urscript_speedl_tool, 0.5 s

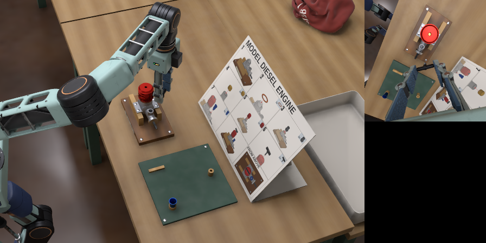R -2 1191 1120, 0 100 0, 41 0 91, 43. Base. Camera 1382, 4 76 64, 100 -5 0

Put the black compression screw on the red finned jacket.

speedl(in_tool([0.119, 0.062, -0.016, 0.01, 0.00, -1.37]), a=5)
rq_move(195)
set_base([0.000, 0.000, 0.000])
